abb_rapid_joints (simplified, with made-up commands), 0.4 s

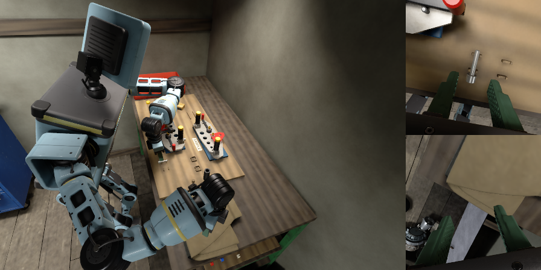R joints 108 61 -71 90 -91 106 -120, 508 -415 204, 0 0 -100, 52 86 0, 52. L joints 110 13 -97 127 -101 90 132, 307 14 80, 13 4 -99, 29 -96 0, 38. Torso joints 450. Base. Camera 401 -733 903, 11 74 -67, 99 -8 9
T_ROB_R: MoveAbsJ [108.4,61.3,-71.3,90.2,-91.4,106.0,-120.4], v10, fine, tool0;
T_ROB_R: g_MoveTo 52.5;
T_ROB_L: MoveAbsJ [110.3,12.6,-97.3,127.1,-101.2,90.0,131.9], v10, fine, tool0;
T_ROB_L: g_MoveTo 38.4;
Set_torso [450.4];
Set_base [0.0,0.0,0.0];

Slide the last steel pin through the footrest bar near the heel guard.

T_ROB_L: MoveAbsJ [108.6,10.9,-100.4,127.7,-104.5,88.7,134.8], v80, fine, tool0;
Set_base [0.0,0.2,0.0];
